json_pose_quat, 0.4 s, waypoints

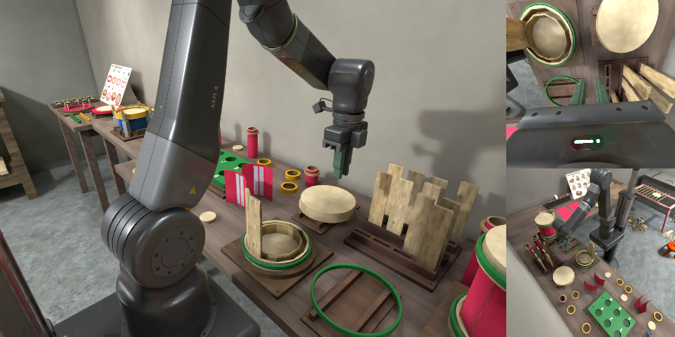R 525 -32 1071, -1 0 -100, 100 -1 -1, 17. Base. Camera -60 -371 1401, 59 67 -44, 74 -67 -2
{"arm": {"position": [0.525, -0.032, 1.071], "rotation": [0.002, -0.711, -0.703, 0.004], "gripper": 0.017}, "base": [0.000, 0.000, 0.000]}

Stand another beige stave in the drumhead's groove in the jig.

{"arm": {"position": [0.659, -0.085, 1.068], "rotation": [-0.002, -0.708, -0.706, 0.003]}}
